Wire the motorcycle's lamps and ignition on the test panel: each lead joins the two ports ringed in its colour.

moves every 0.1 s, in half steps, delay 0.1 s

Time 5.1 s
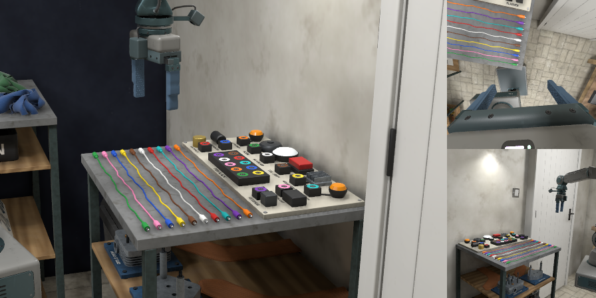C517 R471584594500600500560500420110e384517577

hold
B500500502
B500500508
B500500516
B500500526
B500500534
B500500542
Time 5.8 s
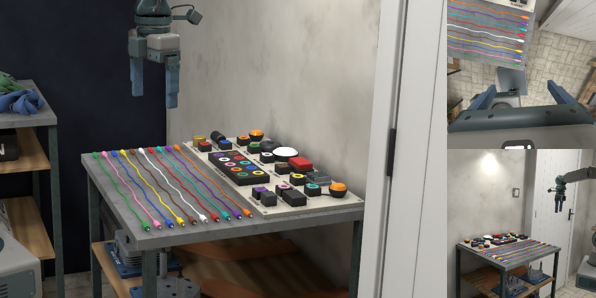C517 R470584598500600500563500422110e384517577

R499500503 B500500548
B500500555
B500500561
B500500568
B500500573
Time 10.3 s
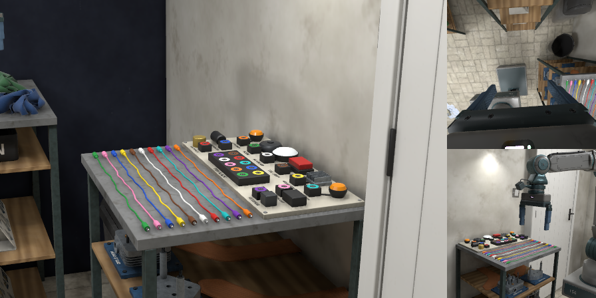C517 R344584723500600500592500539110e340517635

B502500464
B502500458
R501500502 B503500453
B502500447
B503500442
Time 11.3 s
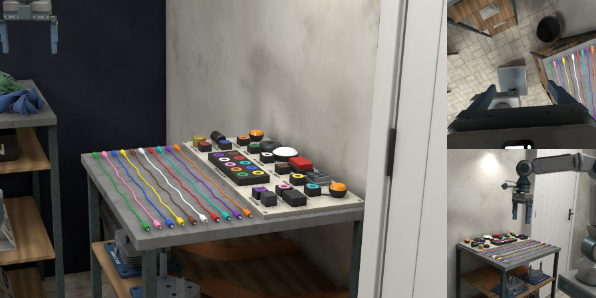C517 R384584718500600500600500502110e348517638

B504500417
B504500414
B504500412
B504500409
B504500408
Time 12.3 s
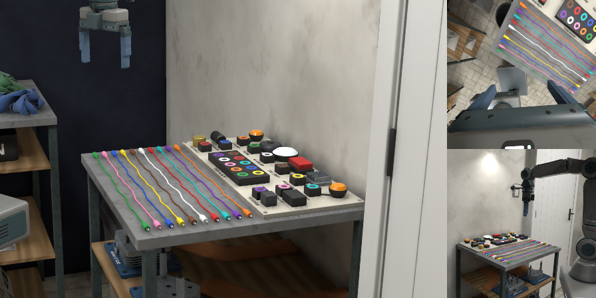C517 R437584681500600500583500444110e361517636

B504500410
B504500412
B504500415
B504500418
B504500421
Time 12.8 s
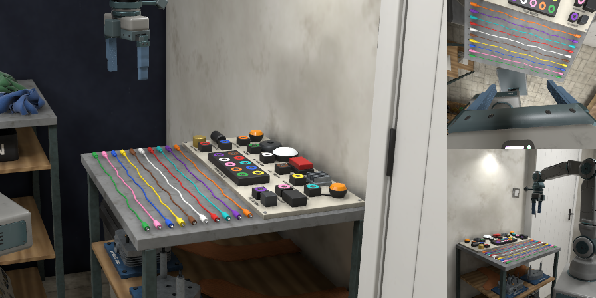C517 R450584654500600500564500423110e365517634

B504500425
B504500430
B503500435
B503500439
B503500444
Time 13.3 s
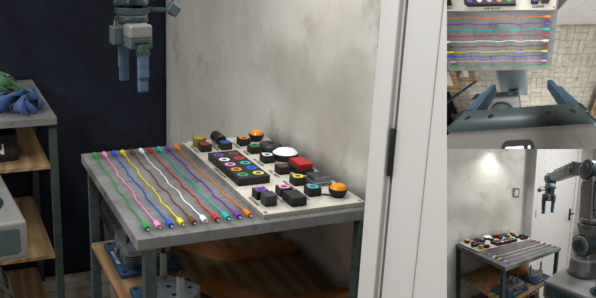C517 R457584626500600500540500408110e369517629

B503500450
B502500457
B502500463
B502500469
R501500502 B501500475
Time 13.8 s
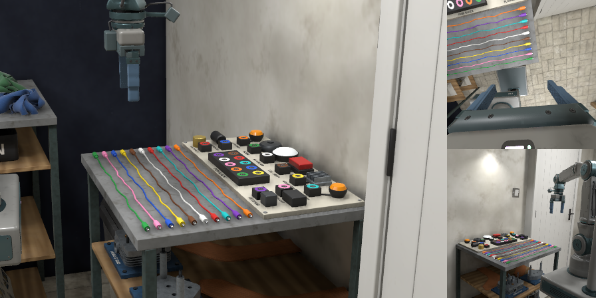C517 R457584609500600500525500403110e370517626

B501500482
R499500503 B501500489
B501500495
R501500502
hold
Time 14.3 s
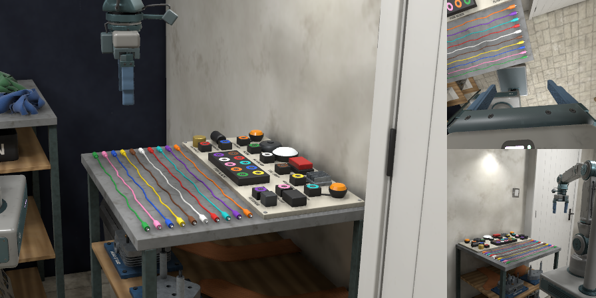C517 R456584604500600500520500402110e371517625

hold
hold
R500504500
R500514500e500514500
R500532500e500532500
R500546500e500544500
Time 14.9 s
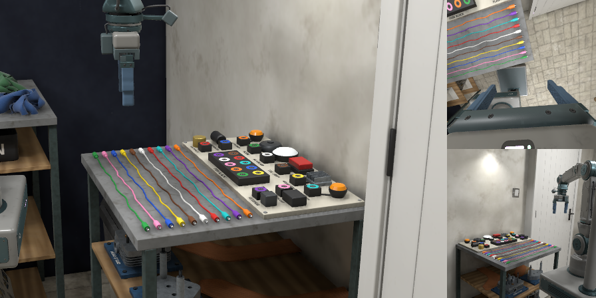C517 R456586604500600500520500402110e371520625

R500556500e500546500
R500552500e500546500
R500546500e500546500
R500542500e500544500
R499542498e500544500
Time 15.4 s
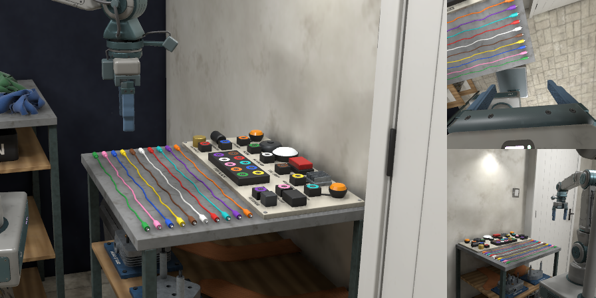C517 R456598604500600500520500402110e371530625

R499534498e498544501
Re498530501
hold
R500500500
hold
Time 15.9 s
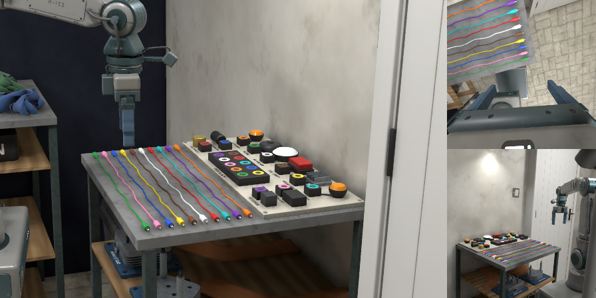C517 R456604604500600500520500402110e371538625

hold
R513500504500500500460
R530500509499498503460
R552502514497486508460
R565504516496472513460
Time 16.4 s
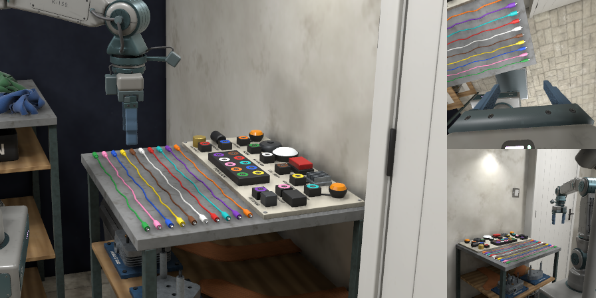C517 R460604605499600500521500402070e377538625

R577506519491454522460
R582508519486440530478
R587514520480428535500
R588518522473424534500
R589524524468422530500
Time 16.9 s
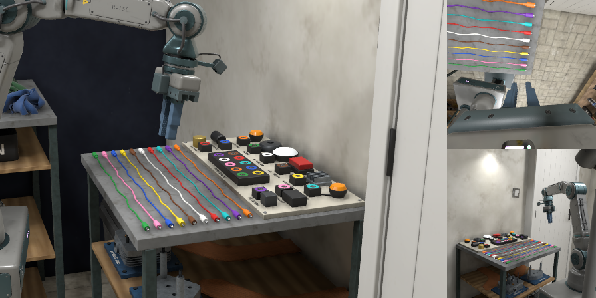C517 R478606609481597486559500419018e401545625

R588530522464422526500
R585538521461422520500
R582544523458422515500
R576552521457422509500
R573556519456422502500
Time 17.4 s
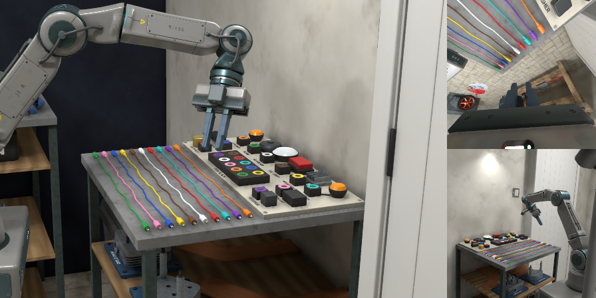C517 R500614615485581444597500475018e421556634

R568564519460424496500
R562566520464432492500
R552568518476452492500
R540566513488474495500
R525554505
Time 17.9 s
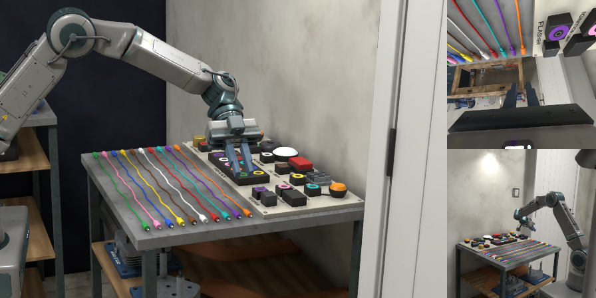C517 R516630621527559424594500533018e423559643

R510536502
R503518501500500500500
hold
hold
hold
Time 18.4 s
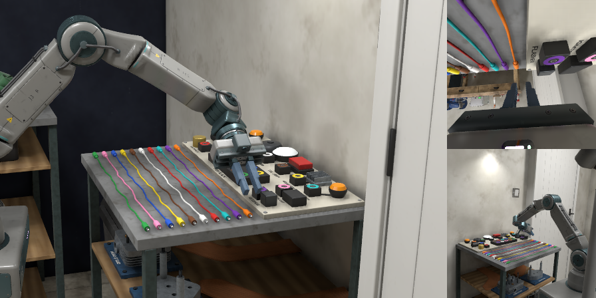C517 R519638622530557424593500537018e427563644

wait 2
R500502500
R497506499
R497512499
R497512499
R497512499
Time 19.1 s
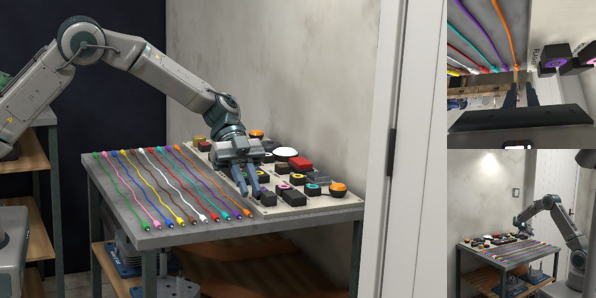C517 R519640621530557424593500537018e427563644

R497512499
R497512499
R497512499
R496512497
R496512497500502500500
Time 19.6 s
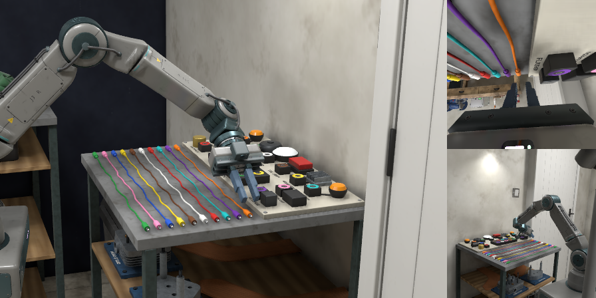C517 R518643621530557424593500537018e428564645

R497510499
R497510499
R497512499
R500512500
R500512500
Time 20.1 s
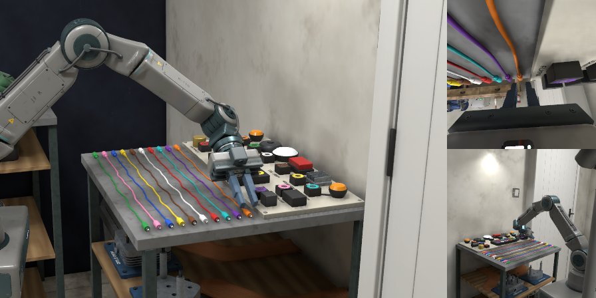C517 R518646621530557424593500536018e428564645

R500512500
R500512500
R500510500
R500510500
R500510500
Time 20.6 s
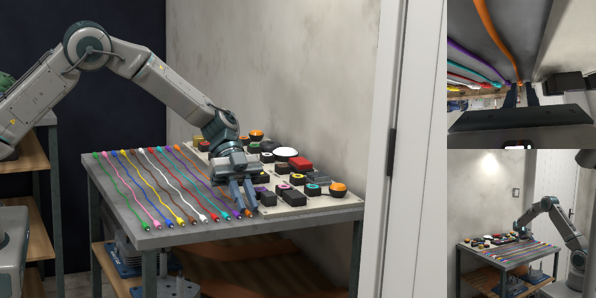C517 R518649621530557424593500536018e430566646

R500510500
R500508500
R500510500
R500500500
hold
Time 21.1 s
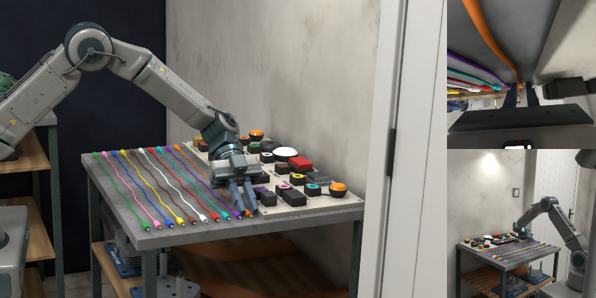C517 R518650621530557423593500536018e430566646

hold
hold
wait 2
R500500500502500499482
hold
hold
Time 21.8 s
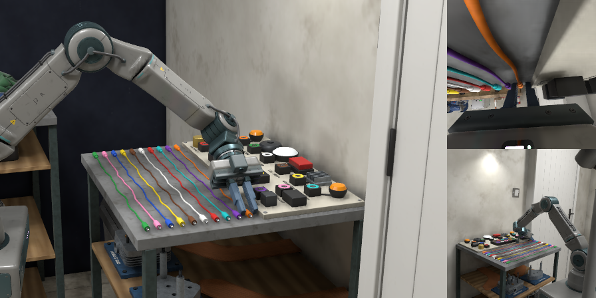C517 R518650621530558424593500536011e430566646

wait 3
R498486501
R498468501
R498442505505500502500
R499426507514500506500
R499412512540500516500
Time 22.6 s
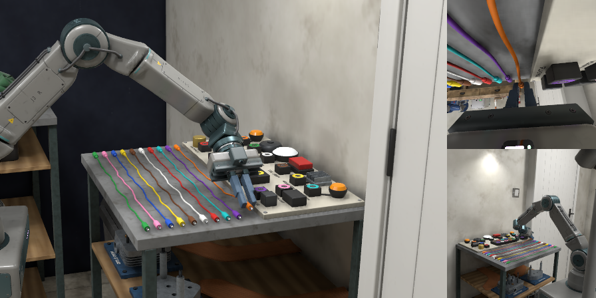C517 R518642622529560425593500536011e426562643

R499408521565502525500
R504412538582500532500
R506426560589500533500
R500450579589512528500
R491470588587526525500
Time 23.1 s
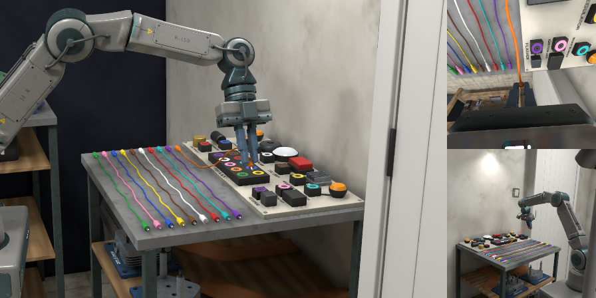C517 R518623630513593466593500536011e425559630

R482488591584538519500
R474496590582546514500
R466506592581552508500
R465514597577556501500
R469530602556562496500
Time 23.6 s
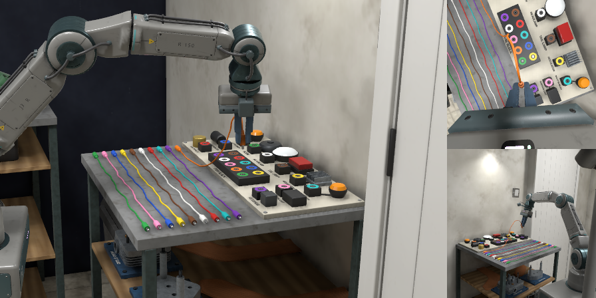C517 R513618652500593536600499503011e425560618

R475546599529564496500
R490564582511546499500
R504568552503524501500
R515560524
R514540513500502500500
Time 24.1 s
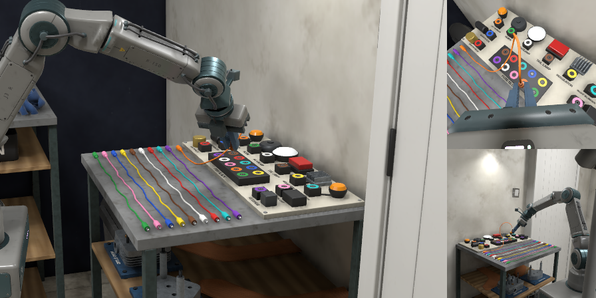C517 R509632673523581554592500461011e417553619

R505520506
hold
hold
R499500498
hold
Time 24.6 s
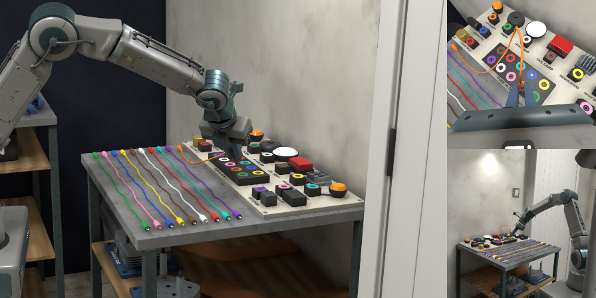C517 R510636675523581554592500461011e418554619

hold
hold
R501506502
R502514504
R502518504
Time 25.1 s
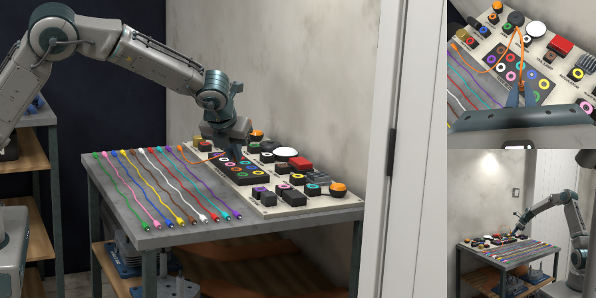C517 R511636674523581554592500461011e419555619

R501518502
R500518500
R500520500
R500522500
R500526500
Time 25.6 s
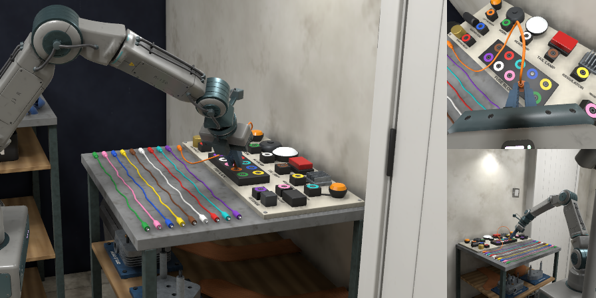C517 R511640675524580555592500460011e420556619

R500526500
R500522500
hold
hold
hold
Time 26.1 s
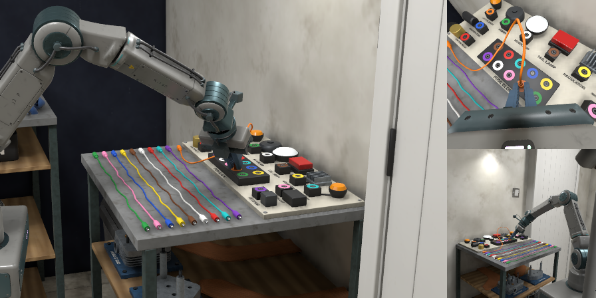C517 R511641675524580555592500461011e421556618

R500522500
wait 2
R500512500
R499504498
R499500498
R499498498498500501510
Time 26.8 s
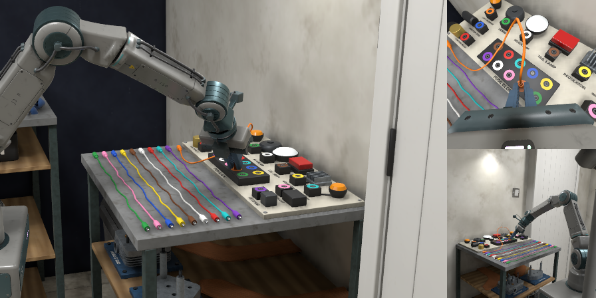C517 R511641675523580555592500461011e421556618

R500496500498500501508
hold
R500498500
R499498498
R495488491
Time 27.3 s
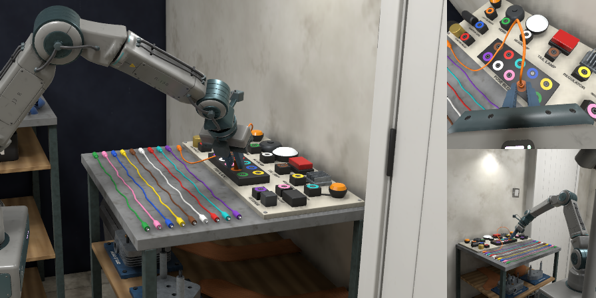C517 R511641675523581554592500461019e420556619

R492474484
R485454472
R477434465
R464412465
R452398477498504501500
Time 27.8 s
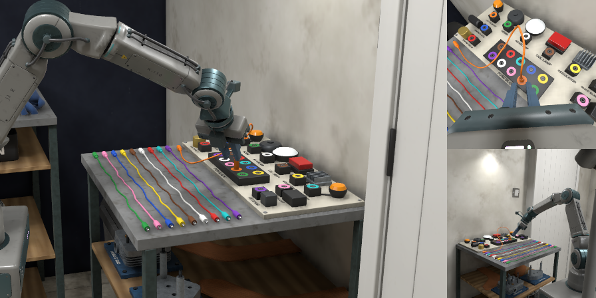C517 R508632670523581554592500460019e414552618

R443412516486524507500
R441438555474546516500
R451466575469560523500
R465486568469566527500
R472500564470570534500
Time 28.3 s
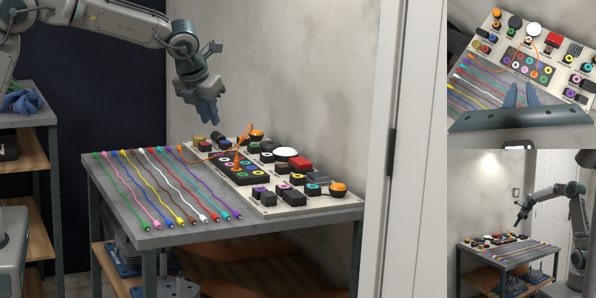C517 R494613677527591531575501434019e397543631

R471504574473576539500
R471508578476580544500
R471512578482582548500
R471518578490580550500
R470520576498580553500
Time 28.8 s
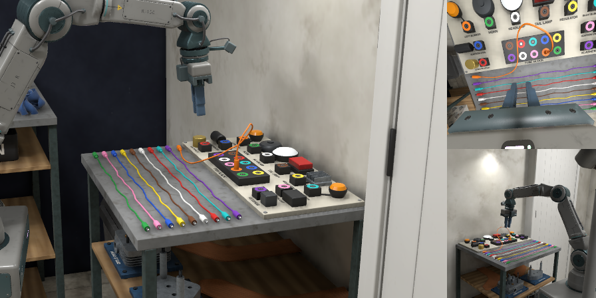C517 R486615696500600500517500401019e414555649

R473522575507580553500
R475526574512580550500
R476528571518578547500
R478528570525576543500
R480530566532578540500
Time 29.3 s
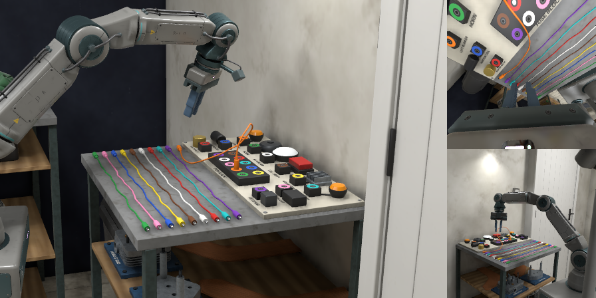C517 R480621713465592517456500410019e426566655

R479532565539580536500
R479540565543578532500
R481548564544576524500
R484558556535560516500
R485564544522538507500
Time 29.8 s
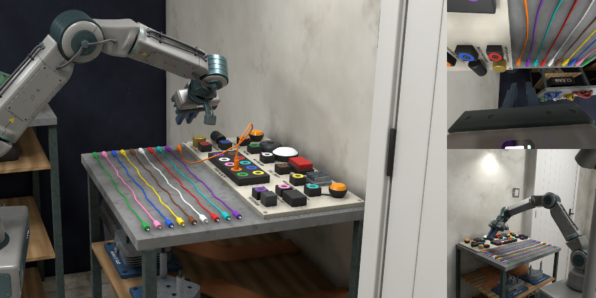C517 R474631732471563572407500463019e423559645

R489562531510518502500
R493548517
R498528505502502499500
hold
R499502498
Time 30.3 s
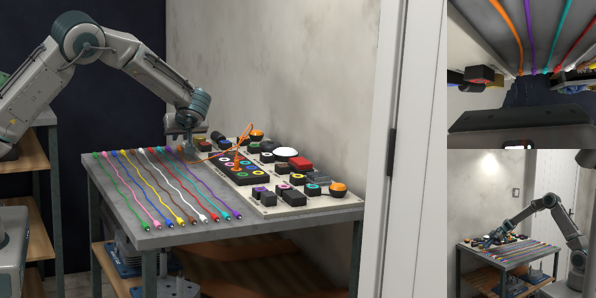C517 R472643737479557579403500474019e425562646

hold
hold
R502502499
R499510498
R496520500
